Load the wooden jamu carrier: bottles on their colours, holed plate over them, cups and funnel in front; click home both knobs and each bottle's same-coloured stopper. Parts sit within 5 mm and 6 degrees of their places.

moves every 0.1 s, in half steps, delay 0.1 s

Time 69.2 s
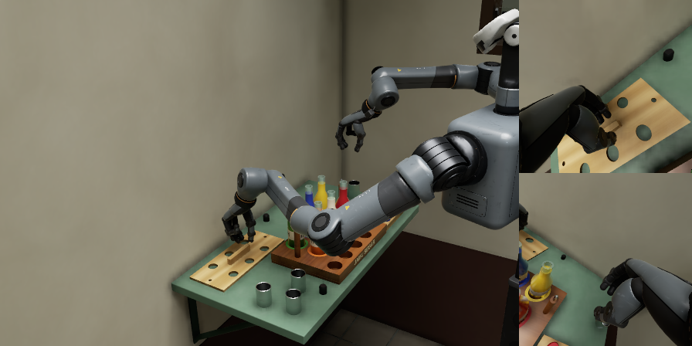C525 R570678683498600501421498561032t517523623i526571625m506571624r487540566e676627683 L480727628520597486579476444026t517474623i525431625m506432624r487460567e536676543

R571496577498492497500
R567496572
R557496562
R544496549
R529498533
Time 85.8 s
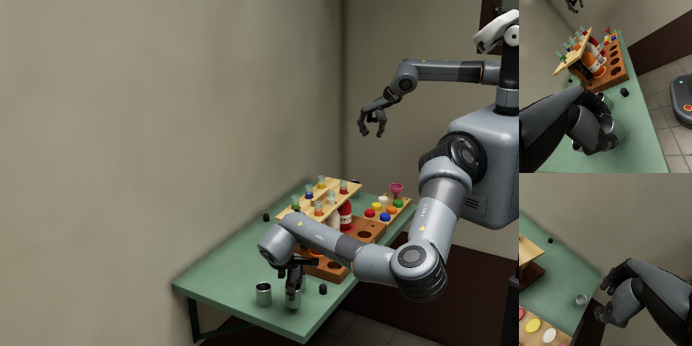C525 R590676705500600499417500556032t517523623i526571625m506571624r487540566e699626680 L513724555500600500478500402034t517479624i526429624m506428625r487459558e569659474

L534474524500514500500
L550466537500522500500
L560464550500530500500e480484503
L566466558500534500500e467482510
L565472566502536499500
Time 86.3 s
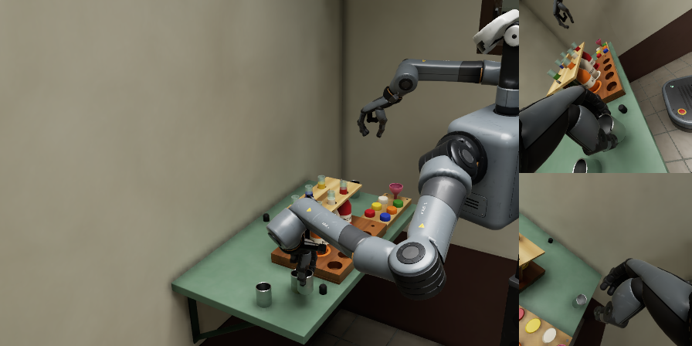C525 R590676705500600499417500556032t517523623i526571625m506571624r487540566e699626680 L523717562500600500463500407034t517479624i526429624m506428625r487458556e567657474

L560482573500538497500
L558494579499536498500
L554504585500530500500
L545510579502518499500
L535512567502508499500
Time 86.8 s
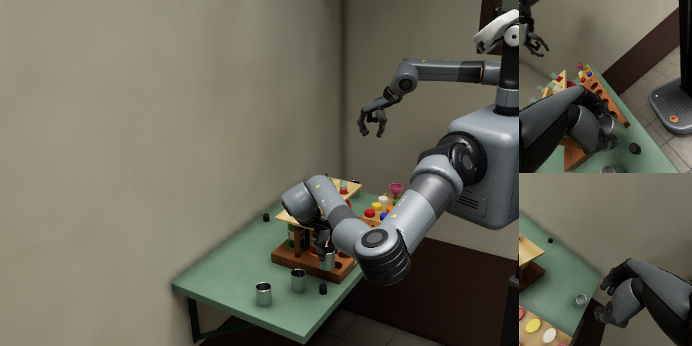C525 R590676705500600500417500556032t517523623i526571625m506571624r487540566e699626680 L541714585500600499434500425034t517479624i526429624m506428625r487458556e549655487

L523516545
L514518524
L506514511
hold
L500502500
